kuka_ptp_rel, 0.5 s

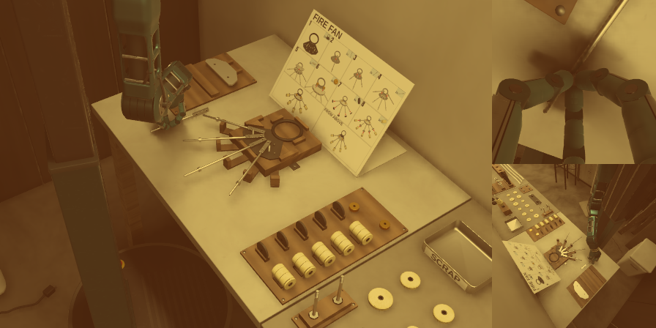R joints -62 -14 86 41 -48 112, 146 250 21, -1 5 -100, 32 -95 -5, 4, tips 0 -10 153, 9 5 152, -9 5 153. Torso joints 844. Base. Camera -40 -1200 1324, 20 67 -71, 96 -27 1

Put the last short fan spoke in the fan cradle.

PTP_REL {A1 -0.05, A2 -0.77, A3 3.53, A4 -1.58, A5 -2.09, A6 2.44}
GRIP(3.1)
